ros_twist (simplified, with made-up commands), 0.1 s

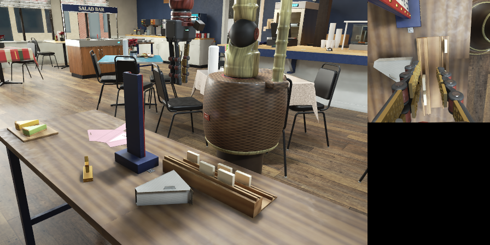R 436 278 349, 0 -1 -100, -91 -42 1, 26. Base. Camera 759 1164 511, -34 -88 -32, -94 35 1

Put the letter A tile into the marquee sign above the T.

twist: {linear: {x: -0.117, y: 0.100, z: -0.171}, angular: {x: 0.00, y: 0.00, z: 0.00}}
gripper: {position: 0.026}
cmd_vel: {linear: {x: 0.000, y: 0.000}, angular: {z: 0.00}}
